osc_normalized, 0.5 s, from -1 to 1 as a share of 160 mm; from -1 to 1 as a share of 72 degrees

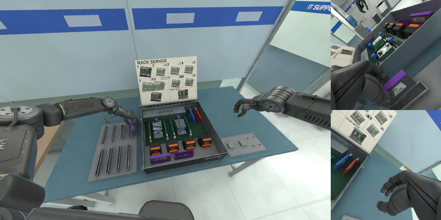R 543 -334 216, 0 0 -100, 100 0 0, 18, tips 13 24 104, 20 54 106, 5 55 105, -8 34 55, -18 33 50. L 540 250 67, 0 0 -100, -25 97 0, 14, tips 13 -26 104, 20 -52 106, 5 -53 105, -8 -34 56, -18 -33 50. Base. Camera 134 6 634, 69 6 -72, 8 -100 0

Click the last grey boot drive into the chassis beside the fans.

[0.000, 0.000, 0.000, 0.000, 0.000, 0.000, 0.56, 0.000, 0.000, 0.000, 0.000, 0.000, 0.000, 0.000, 0.000, 0.000, 0.000, 0.000, 0.000, 0.000, 0.000, 0.000, 0.000, 0.000, 0.000, 0.000, 0.000, 0.000, 1.00, 0.045, -0.285, -0.190, -0.023, 0.128, -0.072, -0.008, 0.154, -0.085, -0.002, 0.011, -0.015, 0.002, -0.001, -0.009, 0.000, 0.000, 0.000]
